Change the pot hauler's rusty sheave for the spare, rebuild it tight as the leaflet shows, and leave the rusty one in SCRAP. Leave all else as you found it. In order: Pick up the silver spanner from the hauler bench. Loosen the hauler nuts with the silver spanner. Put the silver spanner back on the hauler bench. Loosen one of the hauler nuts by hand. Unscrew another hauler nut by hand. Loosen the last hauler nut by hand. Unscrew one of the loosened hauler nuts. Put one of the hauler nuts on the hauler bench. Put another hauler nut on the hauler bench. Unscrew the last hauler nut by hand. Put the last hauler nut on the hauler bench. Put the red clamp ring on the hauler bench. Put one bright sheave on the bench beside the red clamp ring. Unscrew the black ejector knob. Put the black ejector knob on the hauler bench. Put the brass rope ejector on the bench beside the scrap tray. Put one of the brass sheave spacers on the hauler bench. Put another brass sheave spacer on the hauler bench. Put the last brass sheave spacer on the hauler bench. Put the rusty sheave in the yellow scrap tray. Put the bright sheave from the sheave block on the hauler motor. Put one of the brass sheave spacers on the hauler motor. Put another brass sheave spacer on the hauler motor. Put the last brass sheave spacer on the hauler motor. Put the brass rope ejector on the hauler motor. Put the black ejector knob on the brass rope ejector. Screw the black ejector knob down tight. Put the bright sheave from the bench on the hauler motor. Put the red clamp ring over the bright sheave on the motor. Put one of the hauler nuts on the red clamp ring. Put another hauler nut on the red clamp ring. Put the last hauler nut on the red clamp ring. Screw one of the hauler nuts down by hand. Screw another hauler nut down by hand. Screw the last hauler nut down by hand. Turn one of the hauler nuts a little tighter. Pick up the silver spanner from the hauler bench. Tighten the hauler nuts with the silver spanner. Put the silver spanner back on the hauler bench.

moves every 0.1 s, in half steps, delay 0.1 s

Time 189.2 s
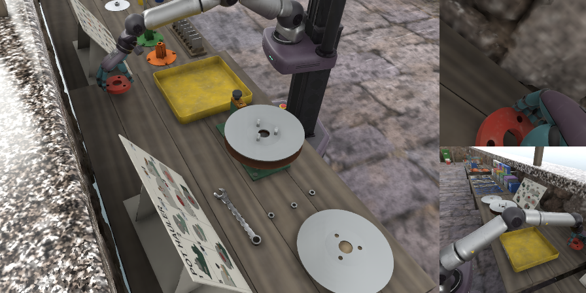C547 R405712525500600500410500456091t514491624i521596626m504599625r488595621l473591609e509641573

R502554502
R502534502
hold
Rt501537503
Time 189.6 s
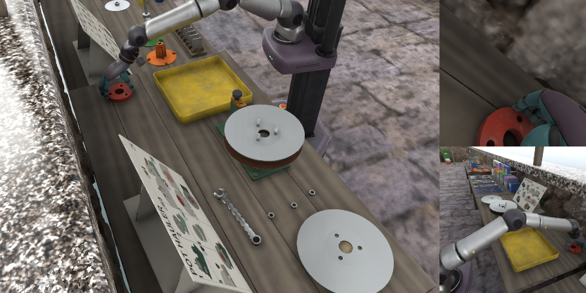C547 R405719525499600500410499457091t514491624i521596626m504599625r488595621l473591609e508643572

hold
hold
R500496502
hold
hold
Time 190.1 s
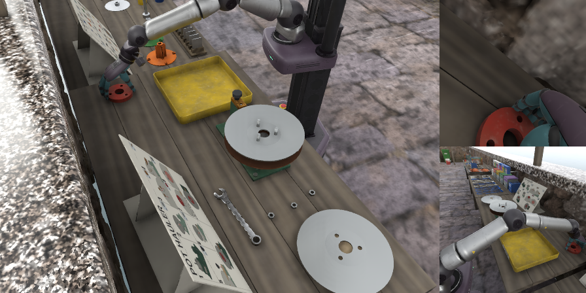C547 R405719525500600500410500457091t515491624i521596626m504599625r488595621l473591608e508644572

hold
R502496502500500500500
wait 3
R500498502t500525504i499485501m501491500r501495501
Rt500507502i500496501m500497500r500499500l500501500
Rt500499500i500501500m500501500r500501500
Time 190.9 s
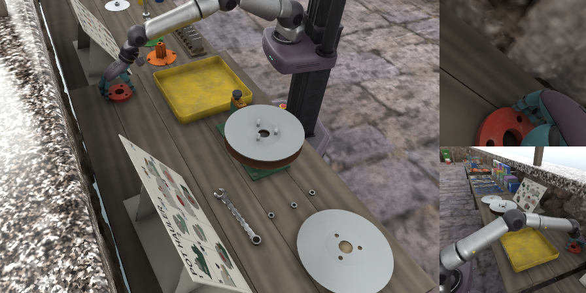C547 R405719525500600501410500457092t516490624i521596626m504598625r488595622l473592608e508644572

Rt500498499i500504500m500504500r500504500l500503499
Rt500496498i500506499m500507500r500506500l500506498
Rt499488493i500515494m500514496r500518496l500517490
Rt499491495i500512495
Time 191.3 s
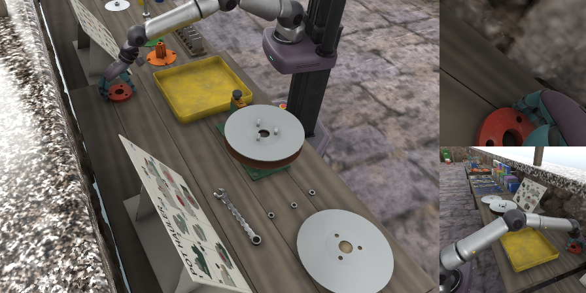C547 R405719525500600501410500457096t516484621i521605624m504607625r488604621l473598605e508644572

Rt500496498i500508496m500507497
Rt502501501l499506496
Rl498506496
R503496504l499504497
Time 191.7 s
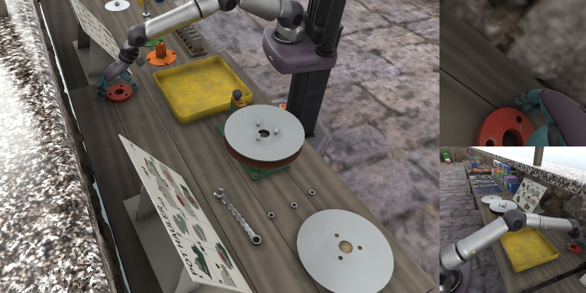C547 R405719525500600501410500457096t516480619i521613620m504614622r488614618l473608600e508644572

R503488504498500500500t498500500
R503476504
R503464504
R502460502
